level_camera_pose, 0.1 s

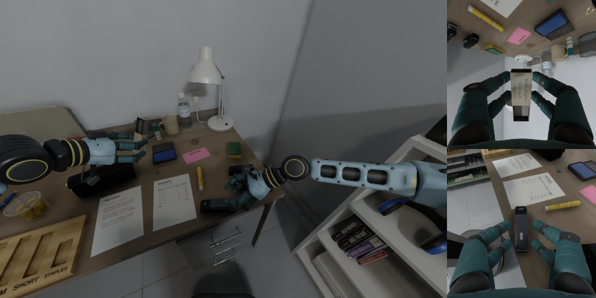R 26 452 270, -76 65 0, 0 0 100, 32, tips 18 -23 131, 19 25 131, -19 24 131, -19 -24 131. L -263 302 351, 41 51 76, -88 -2 48, 29, tips 19 22 131, 19 -23 131, -19 -22 131, -19 22 131. Base. Head 0 42. Camera 543, 0 67 74, 100 0 0
R507613318424565500500500600032t500500500i500500500m500500500r500500500 L434575338541551576412498548029t500500500i500500500m500500500r500500500 B500500500 E500500

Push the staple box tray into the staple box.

R507600319423564500500500600024t500504500i500495500m500495500r500505500 L444579334554560559428498569014t500494498i499509498m499508498r499491498
